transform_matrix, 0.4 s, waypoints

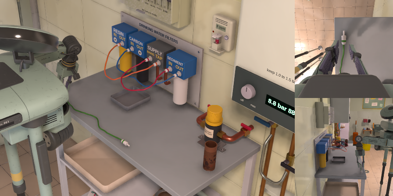R 478 381 58, -12 27 -96, 99 7 -10, 30. Base. Camera -373 -1306 1190, 53 66 -54, 78 -62 0
matrix: -0.037 0.992 -0.118 0.478 0.961 0.068 0.268 0.381 0.274 -0.103 -0.956 0.058; gripper: 0.030
base: 0.000 0.000 0.000

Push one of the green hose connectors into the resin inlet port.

matrix: -0.024 0.993 -0.114 0.473 0.962 0.054 0.268 0.392 0.273 -0.103 -0.957 0.020
